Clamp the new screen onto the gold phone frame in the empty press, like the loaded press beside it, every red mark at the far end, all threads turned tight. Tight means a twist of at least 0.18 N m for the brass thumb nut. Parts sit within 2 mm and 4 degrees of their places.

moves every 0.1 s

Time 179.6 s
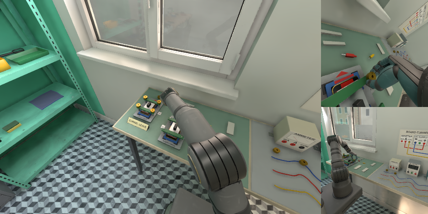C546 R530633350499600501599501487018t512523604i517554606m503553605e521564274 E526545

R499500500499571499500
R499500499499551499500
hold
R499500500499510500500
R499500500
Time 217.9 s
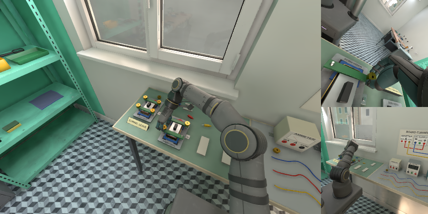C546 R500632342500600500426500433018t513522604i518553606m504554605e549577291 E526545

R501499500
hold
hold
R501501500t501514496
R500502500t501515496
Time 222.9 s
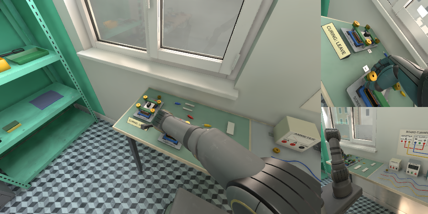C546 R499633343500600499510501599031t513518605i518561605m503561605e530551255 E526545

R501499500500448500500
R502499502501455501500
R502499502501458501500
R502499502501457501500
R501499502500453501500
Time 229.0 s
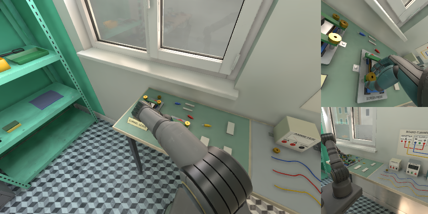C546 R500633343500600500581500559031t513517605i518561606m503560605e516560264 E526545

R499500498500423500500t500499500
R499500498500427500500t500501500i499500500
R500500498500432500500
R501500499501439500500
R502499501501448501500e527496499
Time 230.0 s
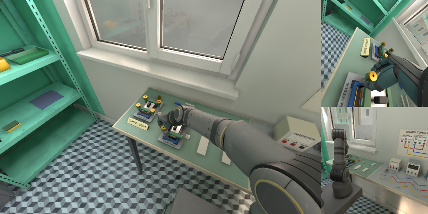C546 R499634343501600499436502577030t513518605i517561606m504561605e541551258 E526545

R500498501501442501500
R500498500500433502500
R501499500500426501500
R502499501500423501500
R503500501500422501500
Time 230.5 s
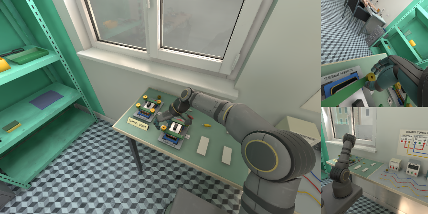C546 R499633343500600500400501490031t513518605i517561606m504561605e549561275 E526545

R503501501500423500500
R503502500499441500500
R502501499499465500500
R502500499
hold
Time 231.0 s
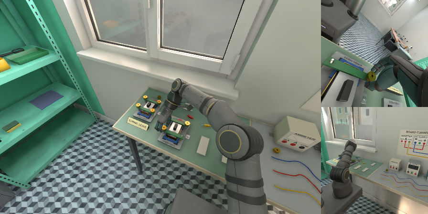C546 R499633343500600500426500433031t513518605i517561606m504561605e546576291 E526545

hold
hold
Rt500505500i500495500m500496500
R501499499501501500500t500506500i500494500m500495500
R501499499501502500500t500506500i500494500m500495500
R501499499500504500500t500503500i500494500m500495500
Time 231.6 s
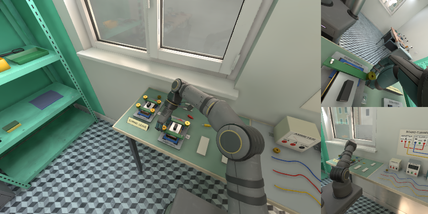C546 R499633343500600500425500433022t512522605i517557606m504556605e546576290 E526545

R501500500500510500500t500500499i500499500m500495500
R501500500500518500500i500499499m500495500
R501500500500531500500t501506499i500495499m500499500
R501499500500544500500t501513498i500490498m500498499
R501499499500557500500t502518496i500487497m500496498
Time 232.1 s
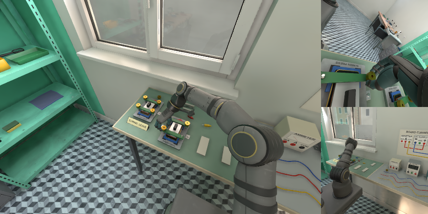C546 R499633343500600500406500466019t512522605i518555606m504554606e549570285 E526545

R501499499500566500500t502518495m500495497
R501499499500571500500t503515496i499490497m500496498
R501499499500572501500t505517495i498489496
R501499499500568501500t506518495i498488496
R501500499501562500500t506520494i499487495m500495498
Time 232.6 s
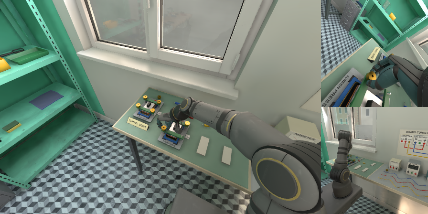C546 R499634343501600499420501559018t511523605i518555606m503554605e546554265 E526545

R501500499501556500500i499486495
R500499499501550500500
R499499499500545501500t505518494i499485495
R499499499500542501500
R499500499500544500500e476500492
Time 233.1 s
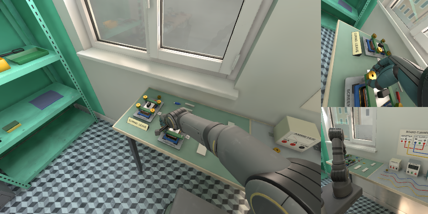C546 R499634343499600499476501597018t512524604i518555606m503554605e537550255 E526545

R499499500501548499500
R499499500501553499500
R499499501501560498500
R499499501501567498500
R499499501501572498500
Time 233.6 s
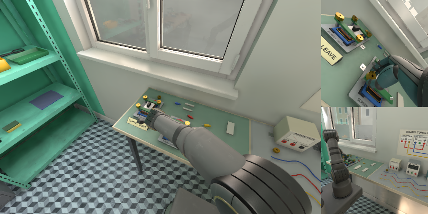C546 R500634343499600499555501584018t511524604i518555606m503553605e526553257 E526545

R500499501501574498500
R500499501500575499500
R500499500500574499500
R500499500500574499500
R500499500499570499500
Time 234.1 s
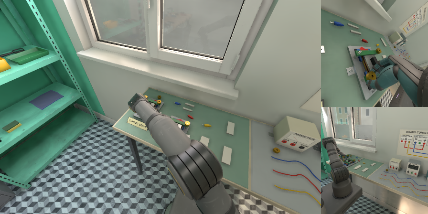C546 R500634343499600501600501493018t511523604i518554606m503553605e511568272 E526545

R500499500499550499500t507519494
R500499500499528500500
hold
hold
hold
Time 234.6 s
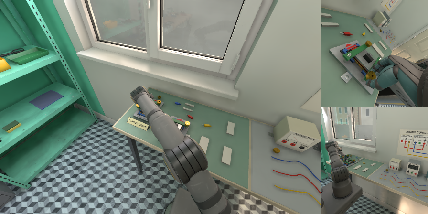C546 R500634343500600501591501460018t512523605i518555606m503553605e509578281 E526545

hold
R500499501500496499500t503510498i499492498m500498499
R500499501500492499500t499500500i500499500m500499500
R500499501500481500500t500499500i500501500m500501500
R500499500499468500500t500498500i500501500m500502500
R500499500499450500500t501498500i500502500m500502500
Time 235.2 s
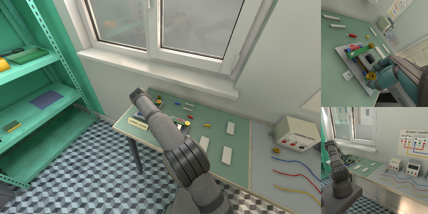C546 R500634343500600501597500475022t512521605i518557606m503555605e509574277 E526545

R500499500500436499500t501497500i500502500m500502500
R500499500500426500500t500496500i500505499m500506500
R500499499500423500500t500497500i500504499
R500500499500422500500m501503500
R500500498500423500500i499500500
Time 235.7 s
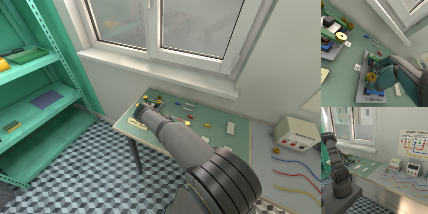C546 R499633343500600500573500568031t512517605i518561605m503561605e520557261 E526545

R500500498501427500500t501500500
R500500498500432500500
R501500499500439501500
R501500500501448501500
R502499502501455501500e524499505
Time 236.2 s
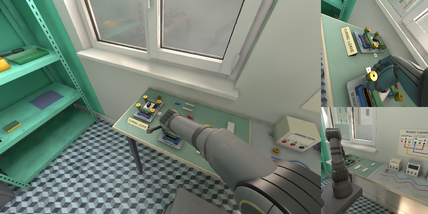C546 R499634342501600499487501599030t513517605i517561605m504560605e534550254 E526545

R502499502501458501500
R502499502500457500500
R501498501500453501500
R500498501500450501500
R500498501500442502500
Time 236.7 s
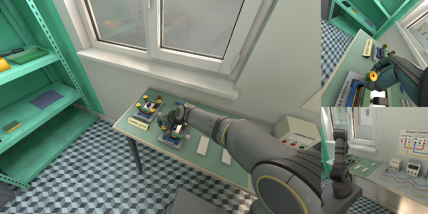C546 R499634342502600499431502572030t513517605i517561605m504560605e543552260 E526545

R500498501500433502500
R501499501500426502500
R502499501500423501500
R502500501500422501500
R503500501500423500500
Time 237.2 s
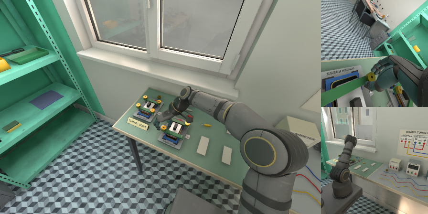C546 R499633343500600501402500479030t513517605i517561605m504560605e551565281 E526545

R503501500499441500500
R503501499499465500500
hold
hold
hold
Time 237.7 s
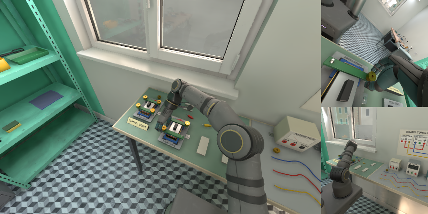C546 R499634343500600500426500432030t513517605i517561605m504560605e547577291 E526545

hold
Rt500505500i500496500m500496500
R501499500500501500500t500506500i500495500m500495500
R500499500500502500500i500495500m500495500
R501499500500504500500i500494500m500495500
R501499499500510500500t500500499i500499500m500495500
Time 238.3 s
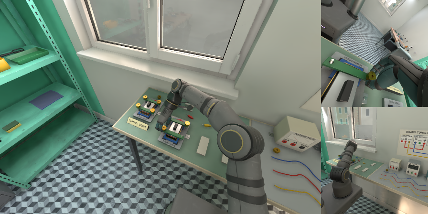C546 R499634343500600500425500434022t513521605i517556606m504555605e547577291 E526545

R501499500501518500500m500497500
R501499500501531500500t500508498i500495498m500499499
R501499500500544500500t501515496i500491497m500497498
R500499499500557500500t501516496i500490497
R500499499500566500500t502513497i499491498
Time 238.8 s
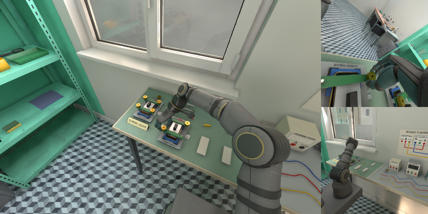C546 R499634343500600500403500474019t512522604i518554605m504554605e551567282 E526545

R500499499500571500500i499492498m500497499
R501499500500572500500t503515496i499492497
R501500500501568501500t504517495i499491497m500496498
R501500500501562500500t504519495i499489497m500495498
R501500500501556500500
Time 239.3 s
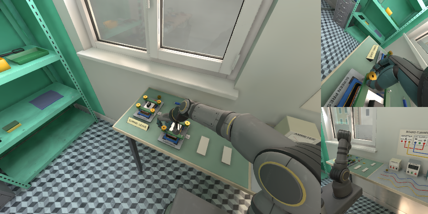C546 R499634343501600500425501566018t512523604i518555605m503554605e545552262 E526545

R500499500500550500500t504517495i500488496
R500499500501545501500i500487496
R499499500501542501500
R499500500501544500500e475500491
R499499500500548499500
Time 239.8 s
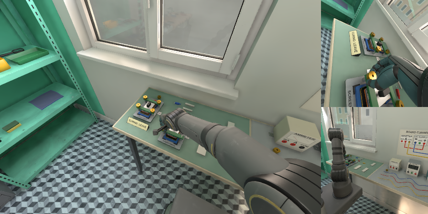C546 R499634343499600499482501598018t512524604i519555606m503554605e535550254 E526545

R500499501501553499500
R500499501501560498500
R500499501501567498500
R500499501501572498500
R500499501500574498500
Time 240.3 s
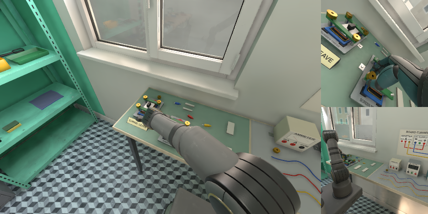C546 R499634343499600500563501578018t512524604i519555605m503554605e522555259 E526545

R500499500500574499500t505516495i498487496
R500499500500574499500
R501499500500574499500
R500500499499570499500
R500500499499550499500
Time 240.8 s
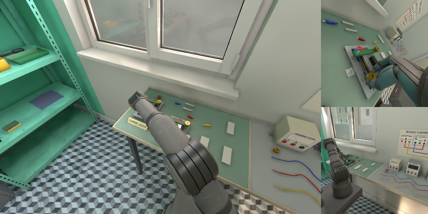C546 R500634343499600501599501483018t513523604i518555606m503554605e510572276 E526545

R500499499499528499500
hold
Rt503514496i499489496m501496498
R500499500499500500500t502512497i499490497m501497499
hold
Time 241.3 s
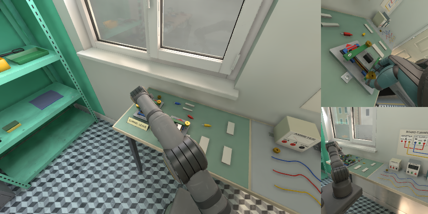C546 R499634343500600500592500460018t514523604i517555606m504554605e509578281 E526545

hold
Rt502513496i500489496m500496498
R501500500500498500500t501507498i500494498m500498499
R501499500500496500500t500499500i499500500m500499500
R501499500500487500500i499501500m500501500
R501499500500476500500t500498500i500502500m500502500
